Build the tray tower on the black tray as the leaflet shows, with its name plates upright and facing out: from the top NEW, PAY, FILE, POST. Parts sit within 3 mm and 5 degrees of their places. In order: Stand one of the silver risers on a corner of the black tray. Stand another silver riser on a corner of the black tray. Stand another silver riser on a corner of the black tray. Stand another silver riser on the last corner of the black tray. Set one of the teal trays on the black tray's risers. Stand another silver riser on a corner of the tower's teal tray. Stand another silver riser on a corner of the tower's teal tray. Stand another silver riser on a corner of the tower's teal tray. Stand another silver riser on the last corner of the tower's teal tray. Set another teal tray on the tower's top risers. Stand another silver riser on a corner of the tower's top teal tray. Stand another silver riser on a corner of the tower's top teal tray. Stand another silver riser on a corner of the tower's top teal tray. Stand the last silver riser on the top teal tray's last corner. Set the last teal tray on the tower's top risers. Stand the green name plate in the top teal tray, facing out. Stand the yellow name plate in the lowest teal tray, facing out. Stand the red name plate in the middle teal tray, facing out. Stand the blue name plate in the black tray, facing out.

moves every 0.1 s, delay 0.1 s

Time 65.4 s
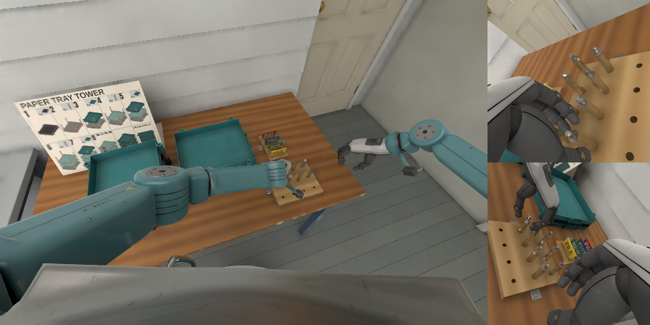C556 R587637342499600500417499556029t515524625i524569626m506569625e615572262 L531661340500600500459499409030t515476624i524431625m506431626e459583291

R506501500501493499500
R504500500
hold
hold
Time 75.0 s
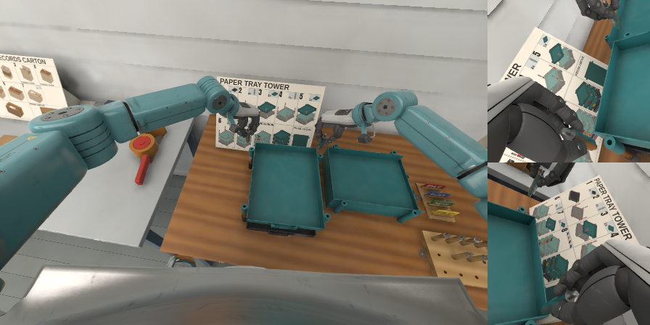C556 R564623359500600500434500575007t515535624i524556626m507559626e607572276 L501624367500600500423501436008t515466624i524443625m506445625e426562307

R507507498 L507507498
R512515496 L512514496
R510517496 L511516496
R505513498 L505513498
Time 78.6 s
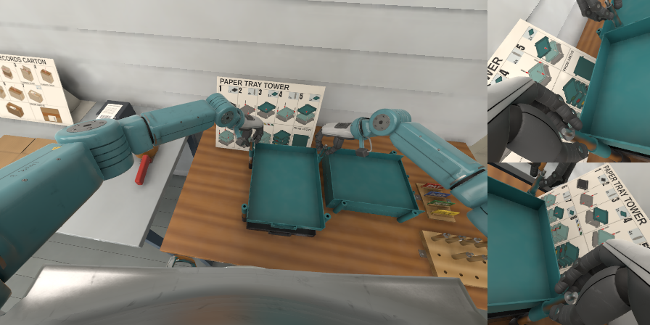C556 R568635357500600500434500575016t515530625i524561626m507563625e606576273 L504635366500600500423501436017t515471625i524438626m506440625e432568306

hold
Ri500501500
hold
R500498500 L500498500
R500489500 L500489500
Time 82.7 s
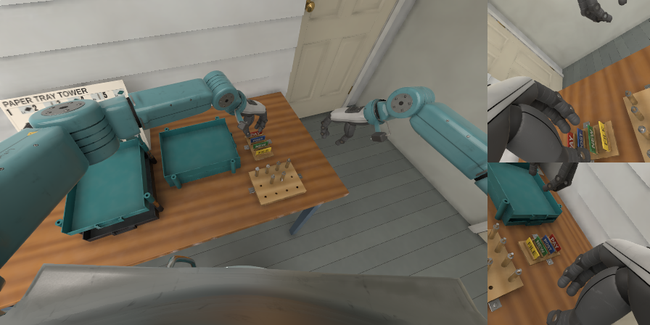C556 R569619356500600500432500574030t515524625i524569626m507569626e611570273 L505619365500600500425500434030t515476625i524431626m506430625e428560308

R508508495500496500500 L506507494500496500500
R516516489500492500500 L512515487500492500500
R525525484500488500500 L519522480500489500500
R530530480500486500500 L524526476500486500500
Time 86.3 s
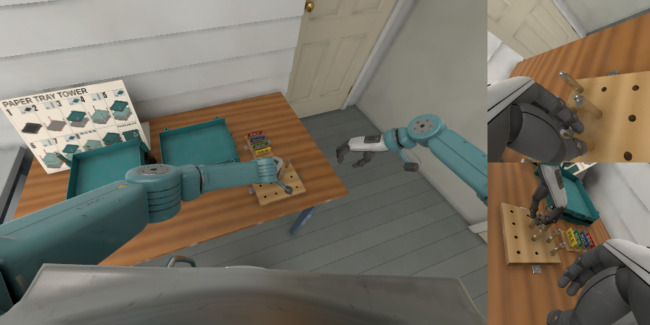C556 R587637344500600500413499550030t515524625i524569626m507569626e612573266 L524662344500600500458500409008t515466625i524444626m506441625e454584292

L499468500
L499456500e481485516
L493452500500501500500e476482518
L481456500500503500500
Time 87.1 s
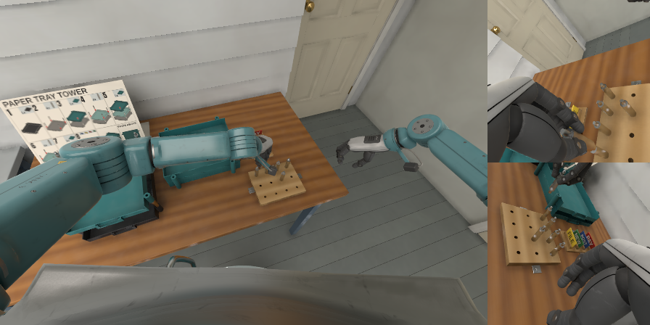C556 R586637345500600501413499550030t515524625i524569626m507569626e612573266 L509634344500600500451500413008t515465625i524444626m506441625e430574302

R471503501 L447489500499510500500e447483494
R459504502 L447489500499509500500e449481490
R453505503499500500500 L448489500499509500500e452479487
R451504503 L448488501500509500500e455477485
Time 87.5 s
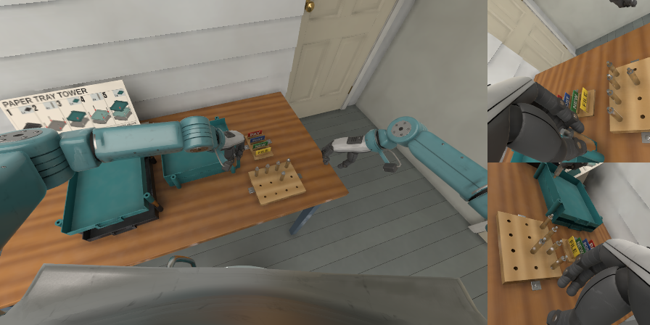C556 R572639345500600500413500550030t515524625i524569626m507569626e610576268 L487629344500600500439500421008t515465625i524444626m506441625e407567300

R451505502500501500500 L452490501500509500500
R451505502 L459492500499507500500t499496499
R452505503 L469493500499505500500
R453507503500500500500 L478495500500504500500
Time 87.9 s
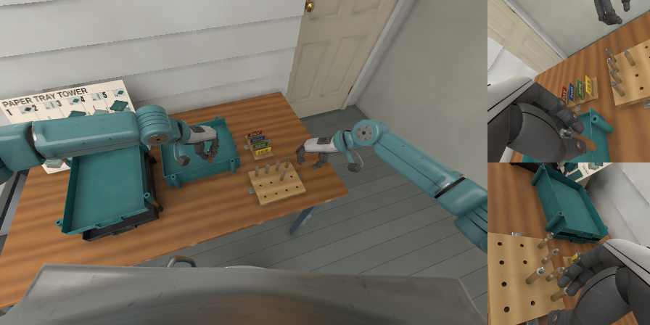C556 R548641347500600500414500551030t515524625i524569626m507569626e601581274 L466624345500600500429501429008t514465625i524444626m506441625e388557292

R460517502 L487497500500503500500
R471531501 L494499500
R483538500
R494536500
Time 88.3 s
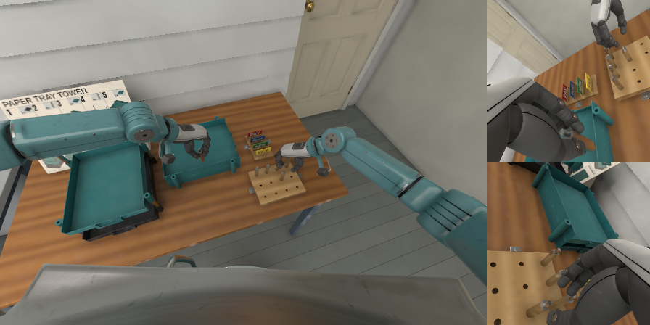C556 R536651347500600499414501550030t515524625i524569626m507569626e592585277 L462623345501600500427501431008t514465625i524444626m506441625e386556290

R499529500
R500521500
R500512500
R501505500 Lt501496499
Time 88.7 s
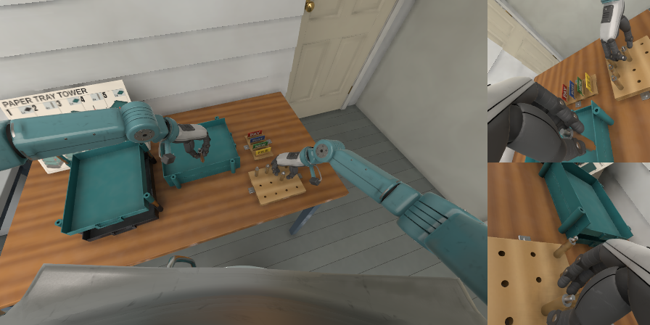C556 R535662347500600499414500550030t515524625i524569626m507569626e585589277 L462623345500600500428501431008t514465625i524444626m506441625e386556290

hold
hold
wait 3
L500500499
hold
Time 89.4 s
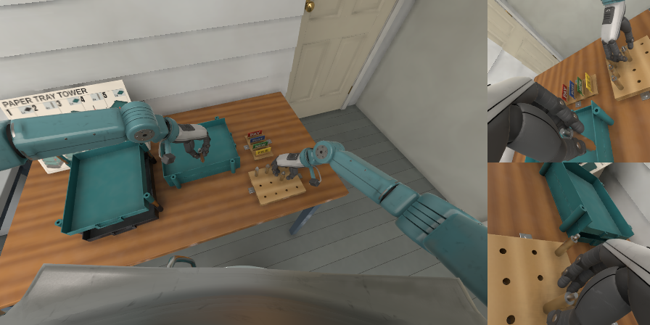C556 R535663347500600500414500550030t515524625i524569626m507569626e585590277 L462623345500600500428501431008t514465625i524444626m506441625e386556290

hold
hold
Rt500506500i500494500m500494500
hold
Rt500506500i500493500m500494500
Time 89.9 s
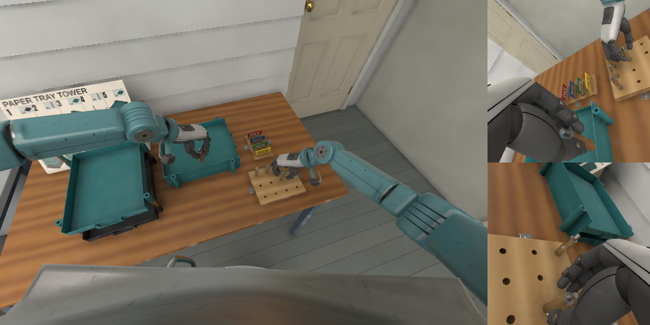C556 R535663347500600500414500550024t515527625i524566626m507566626e585590277 L462623344500600500428501431008t514465625i524444626m506441625e386556290

Rt500505500i500493500m500494500
Rt500505500i500493500m500494500
Rt500505500i500493500m500494500
Rt500503500i500493500m500494500
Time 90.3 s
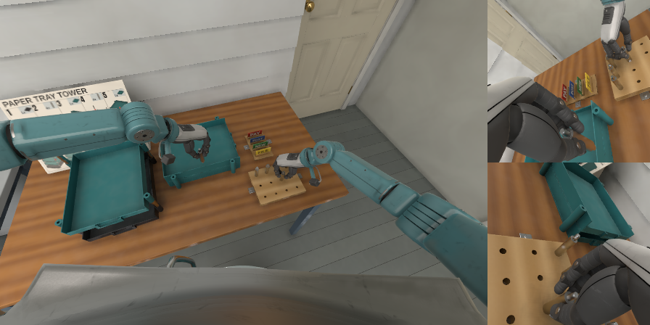C556 R535663347500600500414500550010t515533625i524558626m507559626e585590277 L462623344500600500428500431008t514465625i524444626m506441625e386556290

Rt500502499i499497499m500498499
Rt500504498m500498498
hold
R500494500t500504499
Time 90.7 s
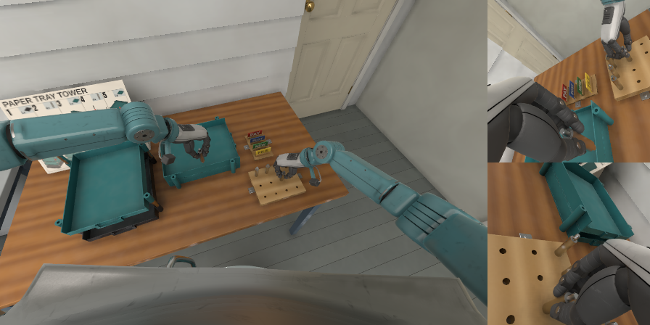C556 R535663347500600500414500550008t515533624i524555626m507558626e585590277 L462623344500600500428500431008t514465625i524444626m506441625e386556290

R500483500
R500470501e516489502
R500459501
R499454499500501500500
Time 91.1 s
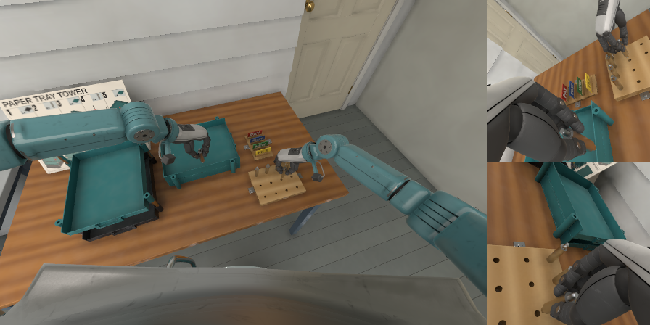C556 R535653348500600500414500550008t515533624i524555626m507558626e589587277 L462623344500600500428501431008t514465625i524444626m506441625e386556290

R496453496499503500500
R492457491499507500500
R487464486500512500500
R485471484500514500500
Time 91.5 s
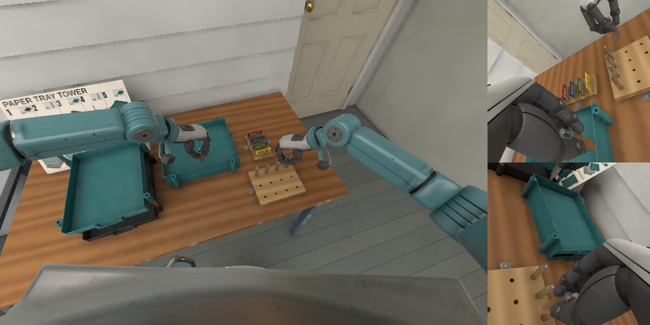C556 R532634345500600500418501557008t515533624i524555626m507558626e596582277 L462623344500600500428501431008t514465625i524444626m506441625e386556290

R487477485500513501500
R489482488500511501500
R492488492500508500500
R495493495500504500500
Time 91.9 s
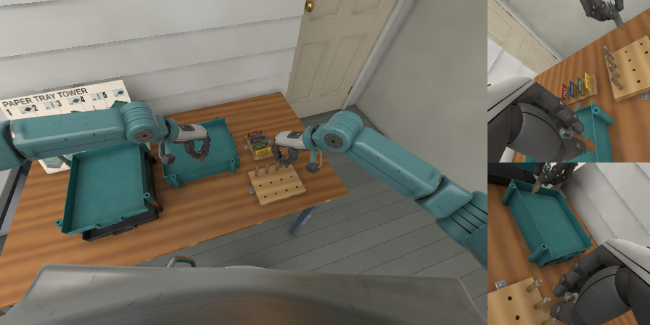C556 R527625339500600500430500571008t515533624i524555626m507558626e598582275 L462623344500600500428501431008t514465625i524444626m506441625e386556290

hold
hold
hold
B500504503
B498512513
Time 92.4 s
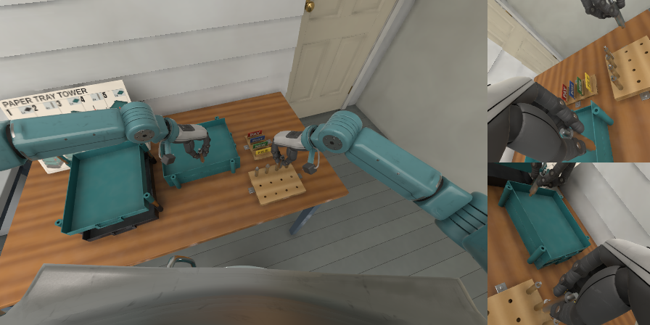C556 R526624338500600500431500572008t515533624i524555626m507558626e598583274 L462623344500600500428500431008t514465625i524444626m506441625e386556290

B495524526
B492536538
B489546549
Lt502496499 B487553557
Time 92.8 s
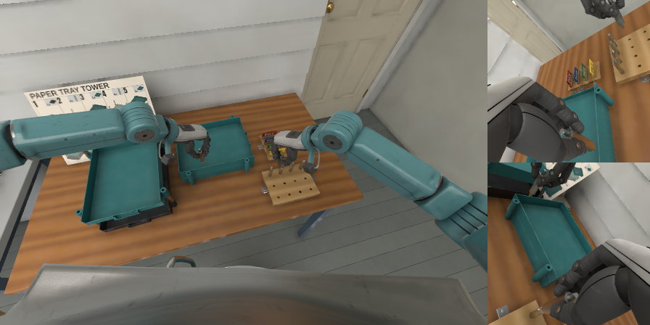C556 R526624338499600500431500572008t515533624i524555626m507558626e597583274 L462623344500600500428500431008t514465625i524444626m506441625e385556290

B486558562
B485560563
B485558562
B487554558
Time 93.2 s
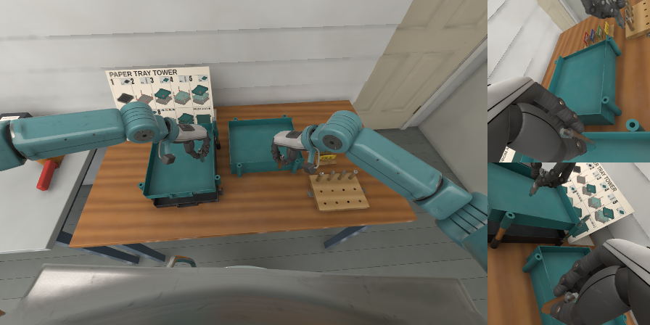C556 R526624338500600500431500572008t515533624i524555626m507558626e598583274 L462623344500600500428500431008t515465625i524444626m506441625e386556290

B489547552
B491538542
B493528530
L502500500500500501500 B496516517
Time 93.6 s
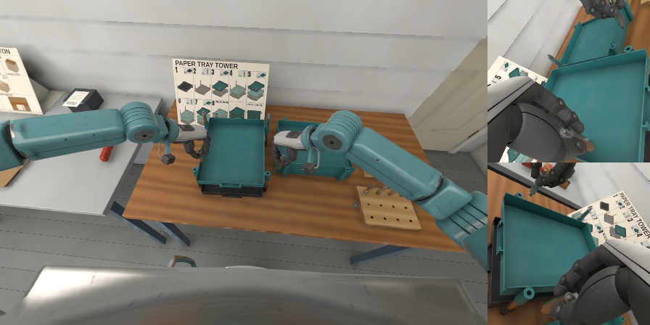C556 R527624338500600500431500572008t515533624i524555626m507558626e599583274 L463624344501600500428501431008t515465625i524444626m506441625e387556290

hold
hold
hold
hold
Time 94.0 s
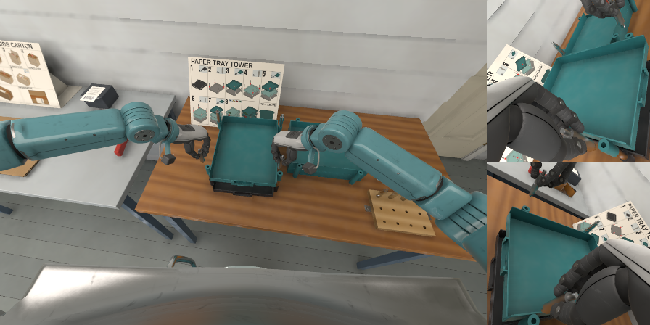C556 R526624338500600500431500572008t515533624i524555626m507558626e598583274 L462624344500600500428500431008t515465625i524444626m506441625e386556290

hold
hold
hold
R503508501 L504507502
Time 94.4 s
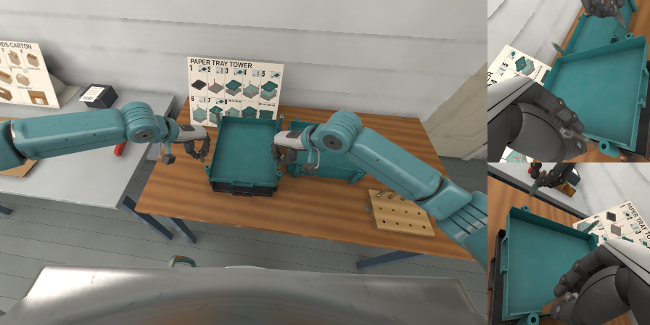C556 R526624338500600500431500572008t515533624i524555626m507558626e598583274 L462624344500600500428500431008t515465625i524444626m506441625e386556290

R505515501 L506515503
R505516500 L505516503t500496499
R503512500 L502511502
R500507500 L500506500
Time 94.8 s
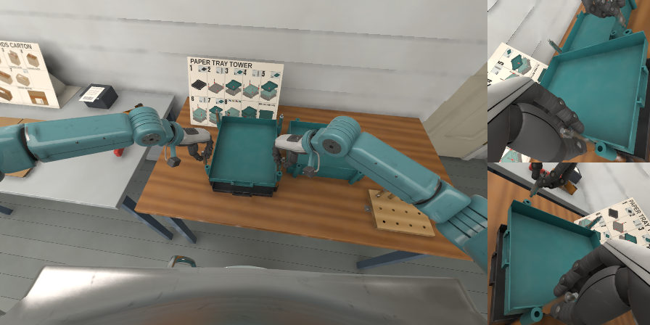C556 R528628338500600500431500572008t515533624i524555626m507558626e598584273 L464628345500600500428500431008t515465625i524444626m506441625e388558291

R499502500
hold
hold
hold
L500500500
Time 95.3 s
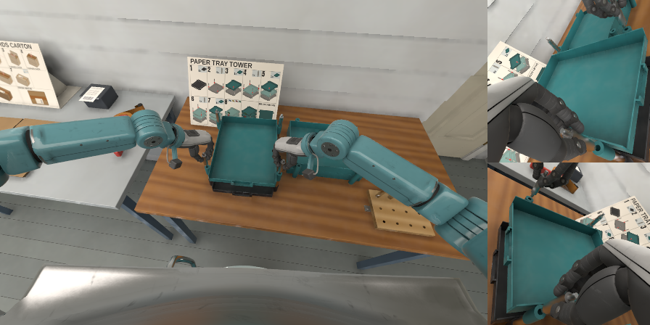C556 R528630338500600500431500572008t515533624i524555626m507558626e598584273 L464630345500600500428500431008t515465625i524444626m506441625e389559291

R501499500 L501500500
hold
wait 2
R500502500 L501502500
R500504499 L502503499
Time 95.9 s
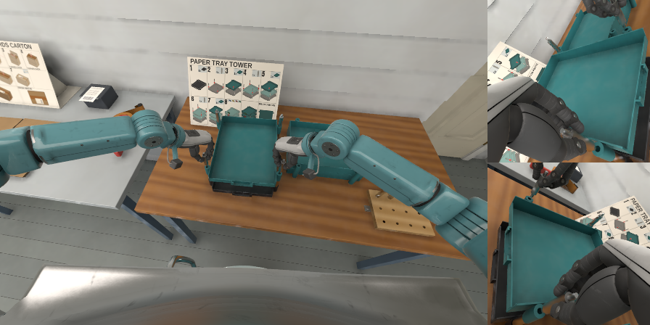C556 R528630338500600500431500572008t515533624i524555626m507558626e598584272 L464630345500600500428500431008t515465625i524444626m506441625e389559292

R500505499 L501504499
R500504500 L500504500
R499505500 L500505500
R499506500 L500506499
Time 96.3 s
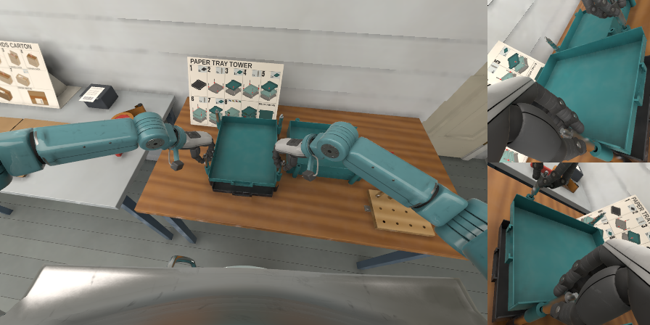C556 R528632338500600500431500572008t515533624i524555626m507558626e598585272 L465631345500600500428500431008t515465625i524444626m506441625e389560292

R499506499 L499507499
R499506499 L498506500
R500504500 L499504500
hold
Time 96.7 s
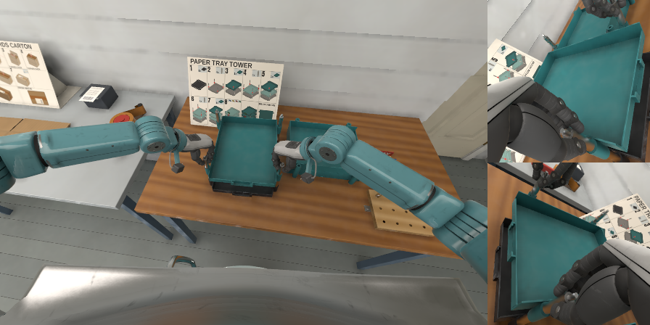C556 R528634338500600500431500572008t515533624i524555626m507558626e597586271 L464634345500600500428500431008t515465625i524444626m506441625e390561291

hold
hold
Rt500502500i500499500m500499500 Lt500498500i500501500m500501500
Rt500499500i500499500m500499500 Lt499500500i500501500m500501500
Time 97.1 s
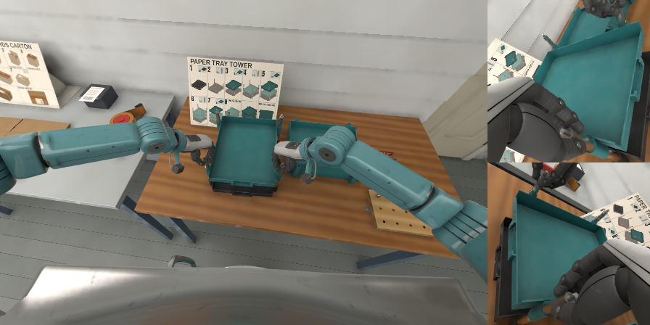C556 R528635338500600500431500572008t515533624i524555626m507558626e597586271 L464635345500600500428500431008t515465625i524444626m506441625e390562291

Ri500501500m500501500 Lt500501500i500499500m500499500
Rt500498500i500502500m500502500 Lt500502500i500498500m500498500
Rt500498500i500503500m500503500 Lt500502500i500497500m500497500
Rt500497500i500504500m500503500 Lt500503500i500497500m500497500
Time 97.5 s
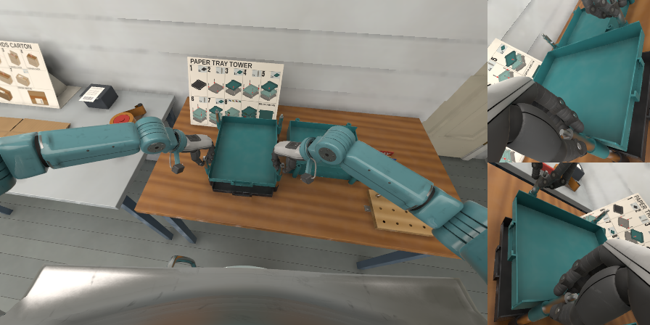C556 R528635338500600500431500572011t515531625i524556626m507560626e597586271 L464635345500600500428500431011t514467625i524442626m506439626e390562291

Rt500493500i500511500m500508500 Lt501507499i499490499m500492499
Rt500493500i500511500m500509500 Lt501508499i499489499m500491500
Rt500496500 Lm500495500
hold
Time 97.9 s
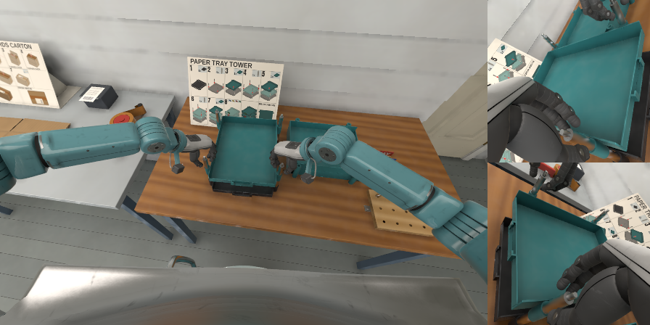C556 R528635338500600500431500572028t515525625i524567626m507568626e597586271 L464635345500600500428500431028t515474624i523432625m506431625e390562291

Li500499500
hold
R500494500 L500495500
R500484500 L500485500
R503474502500502500500 L504475499
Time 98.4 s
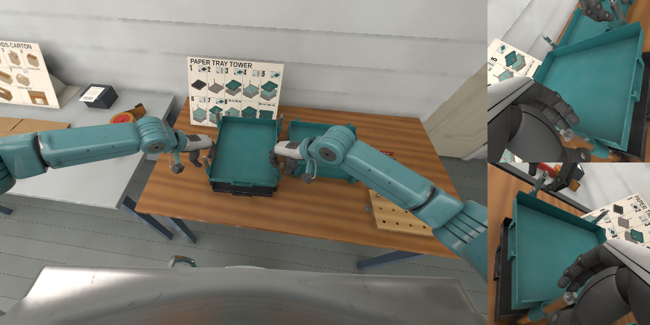C556 R528634338500600500431500572030t515524625i524569626m507570626e597585272 L464634345500600500428500431031t515476624i523430625m506430625e390561291

R507469505499504500500 L511468496499498500500
R511472508499507501500 L517471494498496500500
R514482510500509502500 L522482493498496499500e509495510
R512491509500509502500 L522491493498496499500
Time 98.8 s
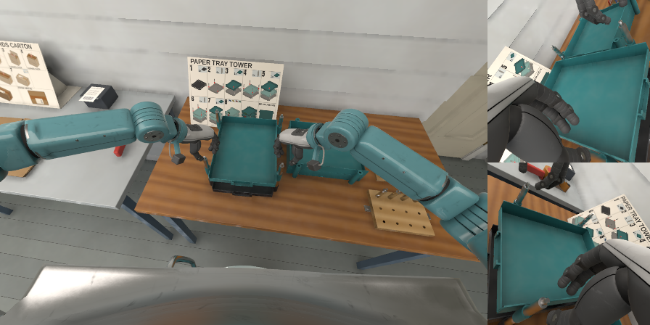C556 R531622340499600500436500576030t515524625i524569626m507570626e600582274 L469622344500600499430500429031t515476624i523430625m506431625e389557293

R510495507499507501500 L518495494498497500500
R506497504500504501500 L511497497499498500500
hold
R500500500500500500500
